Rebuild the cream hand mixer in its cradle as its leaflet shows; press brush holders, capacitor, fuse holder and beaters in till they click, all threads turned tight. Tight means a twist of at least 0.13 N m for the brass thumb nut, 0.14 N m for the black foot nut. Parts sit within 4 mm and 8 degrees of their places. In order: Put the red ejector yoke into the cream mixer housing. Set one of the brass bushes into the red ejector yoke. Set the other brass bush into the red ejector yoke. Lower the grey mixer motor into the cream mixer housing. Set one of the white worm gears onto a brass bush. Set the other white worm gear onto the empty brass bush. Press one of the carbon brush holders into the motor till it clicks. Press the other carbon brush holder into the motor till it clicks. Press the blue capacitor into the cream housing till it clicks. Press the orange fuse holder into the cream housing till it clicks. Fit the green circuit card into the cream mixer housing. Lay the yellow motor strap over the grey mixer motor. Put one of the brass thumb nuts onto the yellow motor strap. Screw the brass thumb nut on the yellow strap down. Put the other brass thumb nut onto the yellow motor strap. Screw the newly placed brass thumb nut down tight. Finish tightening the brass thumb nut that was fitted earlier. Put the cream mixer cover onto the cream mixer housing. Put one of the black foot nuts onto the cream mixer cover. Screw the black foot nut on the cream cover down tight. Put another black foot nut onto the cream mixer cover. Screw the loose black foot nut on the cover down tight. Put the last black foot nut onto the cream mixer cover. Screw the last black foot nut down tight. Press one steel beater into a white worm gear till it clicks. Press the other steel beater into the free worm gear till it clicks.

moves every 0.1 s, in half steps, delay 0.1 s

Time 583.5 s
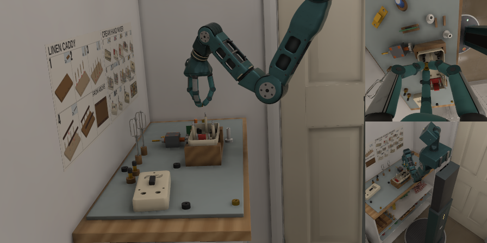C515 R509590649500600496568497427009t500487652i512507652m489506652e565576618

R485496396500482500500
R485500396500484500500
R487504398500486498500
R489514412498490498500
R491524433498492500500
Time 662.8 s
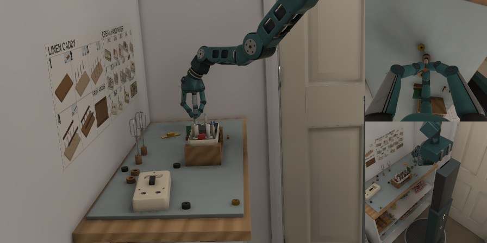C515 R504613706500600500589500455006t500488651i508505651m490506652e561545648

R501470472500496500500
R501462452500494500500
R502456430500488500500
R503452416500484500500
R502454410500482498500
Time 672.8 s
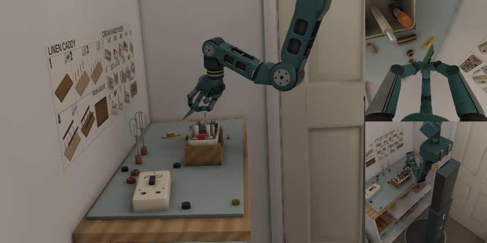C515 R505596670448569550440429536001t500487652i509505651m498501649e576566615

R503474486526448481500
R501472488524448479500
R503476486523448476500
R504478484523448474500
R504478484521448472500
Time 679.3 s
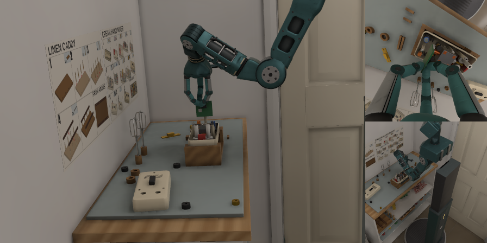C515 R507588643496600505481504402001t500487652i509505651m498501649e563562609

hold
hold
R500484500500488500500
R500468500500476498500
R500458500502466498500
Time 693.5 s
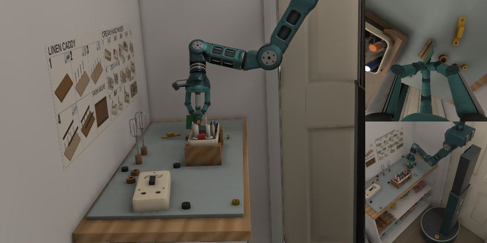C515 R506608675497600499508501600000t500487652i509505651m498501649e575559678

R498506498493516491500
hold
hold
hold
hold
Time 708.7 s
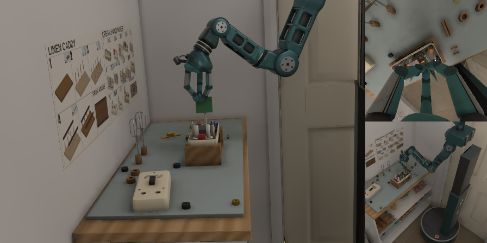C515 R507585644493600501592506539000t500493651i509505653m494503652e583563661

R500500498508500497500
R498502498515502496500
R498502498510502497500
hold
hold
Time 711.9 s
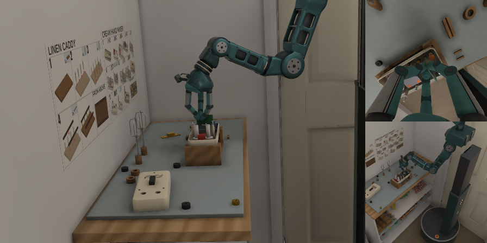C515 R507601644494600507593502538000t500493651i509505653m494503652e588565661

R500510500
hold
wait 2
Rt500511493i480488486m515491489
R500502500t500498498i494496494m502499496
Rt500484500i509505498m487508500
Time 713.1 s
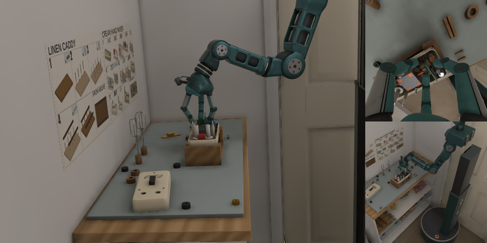C515 R507603644494600508593502538041t500470652i525514652m475514652e588565661

R500488500
Ri498499500
hold
hold
B504500500
B514500500
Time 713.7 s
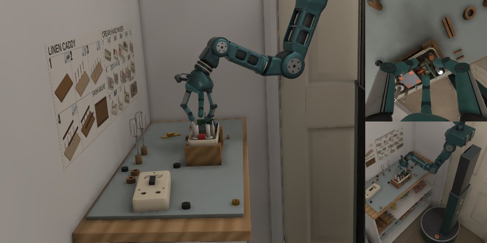C515 R507600644494600507593502538041t500471652i525514653m475514653e587565661

B523500500
B524500500
B514500500
hold
hold
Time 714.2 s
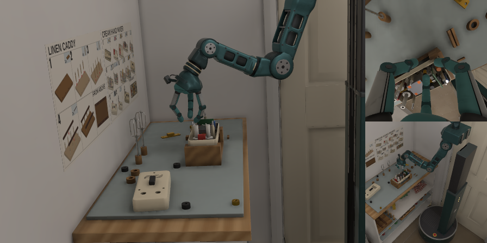C515 R497601645495600507593502538041t500471652i525514652m475514653e579565662

hold
hold
hold
hold
hold
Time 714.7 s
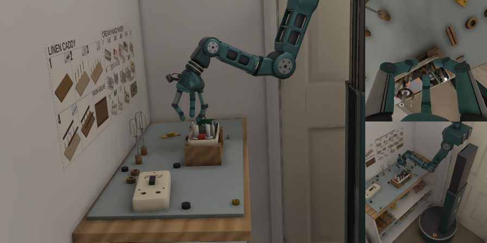C515 R499600645494600507593503538041t500471652i525514652m475514653e579565662

hold
hold
R502488500502484498500
R494482503507468495500
R489478511511454493500
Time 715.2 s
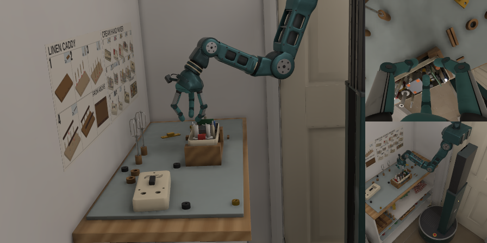C515 R499600645495600508591501542041t500471652i525514652m475514653e578565662

R490478519513444493500
R491480525515438496500
R495486528516438498500
R493492529518440500500
R491496531518440502500
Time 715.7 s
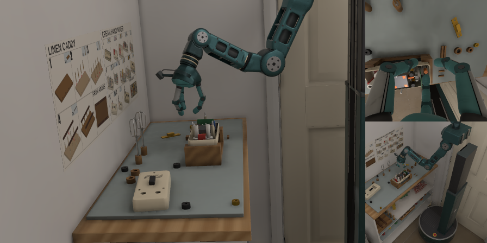C515 R496594650492598518559490580041t500471652i525514652m475514653e571562663

R488500533520440502500
R488504533522440504500
R489506529522440504500
R489506527521440506500
R487506525521440506500
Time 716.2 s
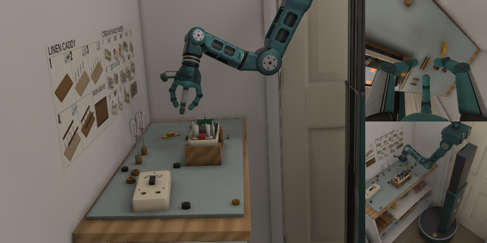C515 R493595659476593527508474596041t500471652i525514652m475514653e569561666

R489512525524442505500
R487514525524442505500
R487514525524440505500
R487516525526442505500
R487518525526442505500
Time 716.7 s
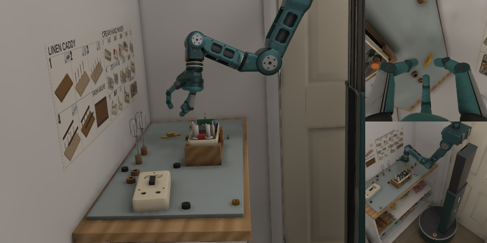C515 R489597665456585527460454579041t500471652i525514652m475514653e570562667

R487518523526440503500
R487518523526440501500
R487518523524442499500
R488518521525442495500
R490518519525442493500
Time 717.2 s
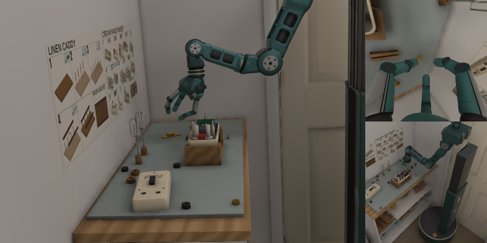C515 R486602672441579517429439535041t500471652i525514652m475514653e571562669

R492518517523442490500
R494516517522442486500
R494514517522442484500
R496514516522442484500
R496514516520442482500
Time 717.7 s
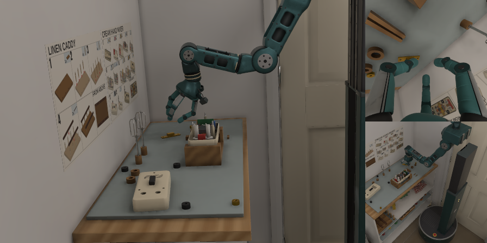C515 R484607676444583502419446479041t500471652i525514652m475514653e567560670

R496514518520442480500
R494514517518442482500
R494514515518442482500
R496514518518442482500
R494514515518442484500
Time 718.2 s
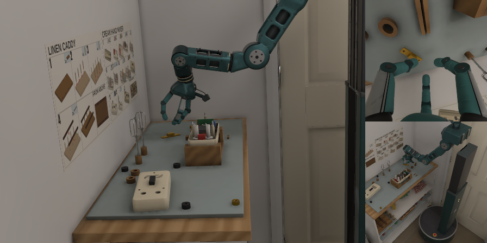C515 R483611681461592491437466430041t500471652i525514652m475514653e560556671

R494514515516442484500
R493514513516442484500
R493516513516440484500
R493518511516440486500
R493518511516440486500
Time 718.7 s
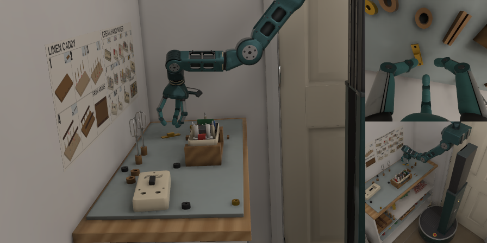C515 R481616685482598489481486403041t500471652i525514652m475514653e554552671

R493518509518440486500
R493518509515442488500
R495516506513454491500
R496512504509466493500
R498508502504482496500
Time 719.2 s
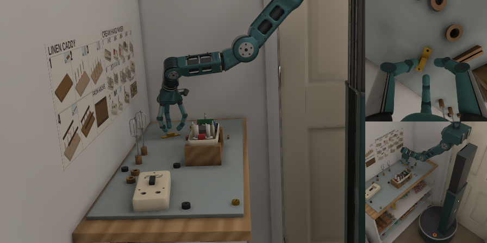C515 R480620688498600498532499405041t500471652i525514652m475514653e552549671

hold
hold
hold
R498514500t500505500i495497500m506497500
R496526500t500511500i490494500m510494500
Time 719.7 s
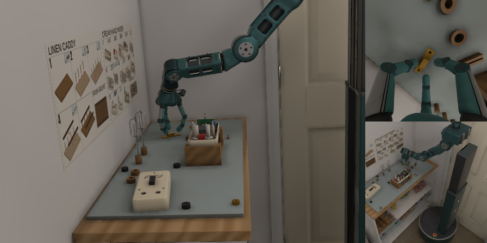C515 R480621688500600500539500408041t500471652i525514652m475514653e551549670

R496522500t500511500m510494500
R498512500t500504499i494497498m506496498
Rt500501500i498499500m502499499
Rt500504498i495497498m507496497
Rt500512496i488493495m513492494
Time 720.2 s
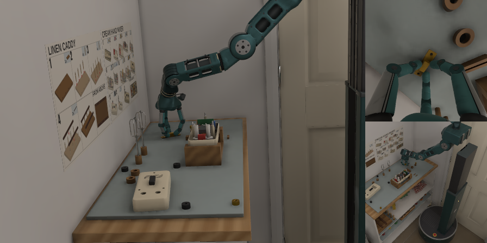C515 R479626688499600500539500408021t500480652i516509652m484509652e549547670

Rt500517492i482489489m520488489
Rt500518492
Ri488492492m513492492
Rt500517492i488493492m513492491
Rt500517492i490494494m511493492
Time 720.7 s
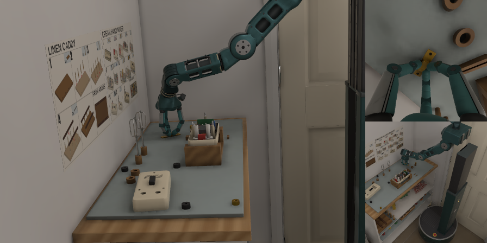C515 R479626688499600500539500408010t500480653i509505649m491505650e549547670

Rt500516492m510494493
Rt500516493i492495495m510494494
R500494500i491495495
R500486500500502500500t500516493m510494494
R500480498498514504500
R505478492493530507500t500515493m508495494
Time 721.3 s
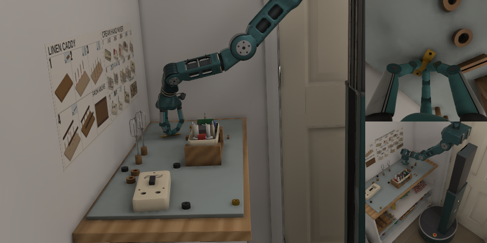C515 R479624688499600500539500408009t500479653i508505649m492505649e550548670

R509472487489546513500i494496497m507496496
R512470485486554517500t500513494i495497497m505497496
R512470483484558516500i496498497m505497497
R514470481484558516500t500512495i496498497m504497497
R512472479482558518500i497498498
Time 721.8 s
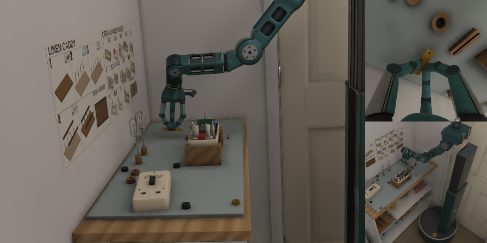C515 R481617685486599492498492400008t500480653i507504649m493504649e555552670

R515474477482558520500
R515474477480556520500i496498498
R513474477480554522500
R511474477477554524500
R511474475475554523500
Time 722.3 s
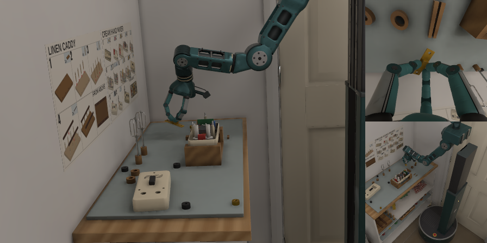C515 R484609678462592490452471417008t500480653i507504649m493504649e564558669

R513474477475554523500
R513474477473552523500
R513474477471552523500
R511472477472552521500
R511472477470550519500
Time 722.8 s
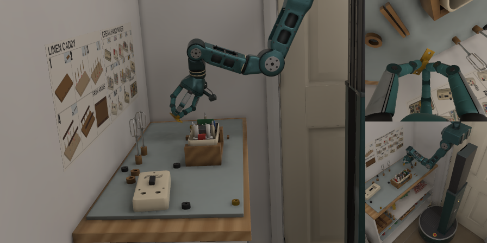C515 R487602672438578495430442459008t500480653i507504649m493504649e574563669

R511472477468550519500
R513472477466552514500
R515472475462552512500
R515472473461550508500
R515474469461550504500
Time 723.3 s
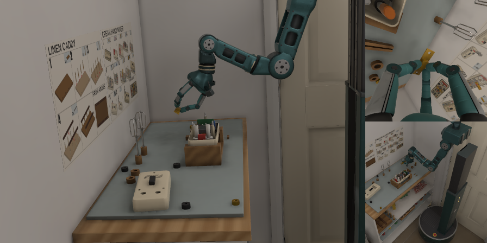C515 R490594666427568506433427514008t500480653i507504649m493504649e581566668

R516474467460548500500
R518476468460548494500
R520478464459548490500
R520480462460546484500
R520484460462546478500
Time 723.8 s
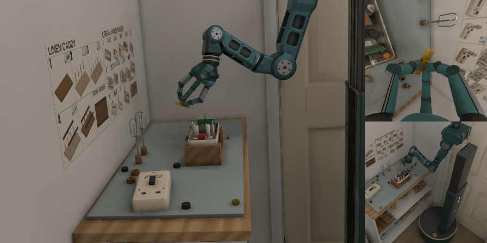C515 R495587657434574512450444566008t500480653i507504649m493504649e582567667

R523486454463544474500
R528490449465542468500
R530494443468540464500
R531502437470540459500i497498498m504498498
R531512433474540457500
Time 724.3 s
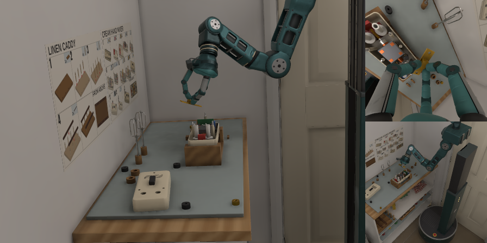C515 R503584644460591507473481595008t500480653i507504649m493504649e576564664

R524532442480540458500
R519550456486540460500
R511552475493534471500t500511496m503498498
R505542492498524484500
R504522500499512494500i498499498
